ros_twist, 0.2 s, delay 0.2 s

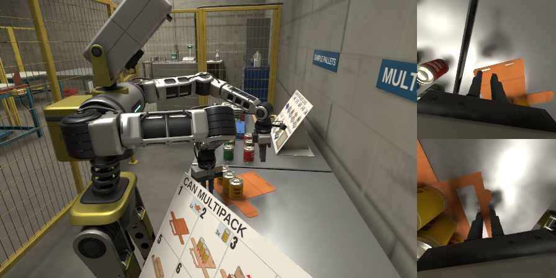R 324 61 13, 0 0 -100, -93 -37 0, 17. L 567 190 94, 4 4 -100, -11 -99 -4, 20. Base. Camera 301 -742 563, 4 93 -37, 100 -5 -2

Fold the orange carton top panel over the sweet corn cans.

right_twist: {linear: {x: 0.000, y: 0.000, z: 0.000}, angular: {x: 0.00, y: 0.00, z: 0.00}}
right_gripper: {position: 0.011}
left_twist: {linear: {x: 0.010, y: -0.010, z: -0.104}, angular: {x: 0.02, y: -0.04, z: 0.69}}
left_gripper: {position: 0.020}
cmd_vel: {linear: {x: 0.000, y: 0.000}, angular: {z: 0.00}}
